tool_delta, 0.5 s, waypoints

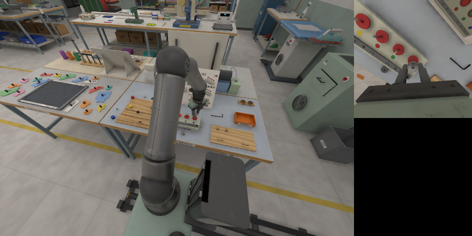R 130 636 577, 0 100 0, 86 0 52, 29. Base. Camera 735, 0 77 64, 100 0 0

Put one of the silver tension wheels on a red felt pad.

R500500514500500500494
